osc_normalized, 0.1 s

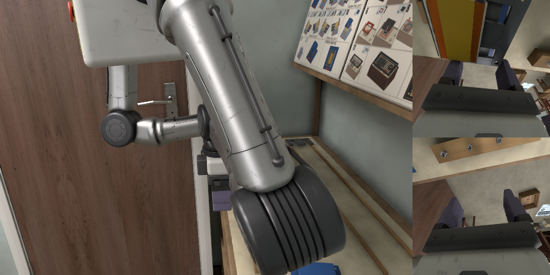R 145 -123 127, 0 0 -100, -31 -95 0, 77. L 261 44 66, 0 0 -100, -32 -95 0, 63. Base. Camera -71 -700 489, 29 89 -34, 94 -33 -5

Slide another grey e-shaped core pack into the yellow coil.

[0.000, 0.000, 0.000, 0.000, 0.000, 0.000, -0.64, 0.013, 0.032, -0.001, 0.000, 0.000, 0.000, -0.14, 0.000, 0.000, 0.000]
